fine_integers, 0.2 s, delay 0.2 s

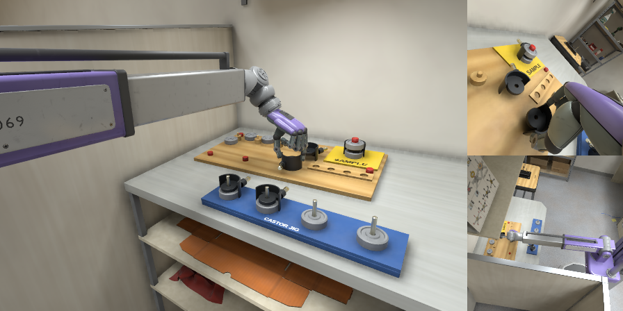R 844 -108 52, -7 -1 -100, 11 -99 0, 28, tips 15 12 122, 16 78 123, 6 33 81, -8 30 73, -16 31 64. Base. Camera 167 -401 365, 74 55 -39, 57 -82 -7
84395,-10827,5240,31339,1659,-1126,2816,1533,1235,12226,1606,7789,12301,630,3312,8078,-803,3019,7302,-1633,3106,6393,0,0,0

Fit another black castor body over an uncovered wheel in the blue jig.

83953,-11405,9647,31226,2770,-1135,1249,1727,3773,11614,1856,4981,11793,689,3137,7441,-794,2858,6691,-1623,3001,5905,0,0,0
